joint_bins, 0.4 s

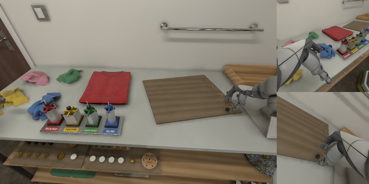R joints 78 116 -118 121 35 -24 83, 468 -608 63, 5 4 -100, 94 -35 3, 47, tips 13 19 134, 25 83 136, 7 82 136, -11 43 71. L joints 42 64 -7 70 103 -92 -14, 639 489 147, -26 -42 -87, -85 53 0, 104, tips 9 10 133, 25 -112 135, 7 -113 135, -11 -113 131. Torso joints 628. Base. Head -15 40. Camera 136 -22 537, 74 -20 -64, -26 -97 0

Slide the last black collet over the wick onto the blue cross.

127 126 123 125 116 132 139 86 128 134 128 128 123 128 128 123 128 128 128 128 128 128 128 128 128 128 128 255 128 128 128 128 128 128 128 128 128 128 128 128 128 128 128 128 128 128
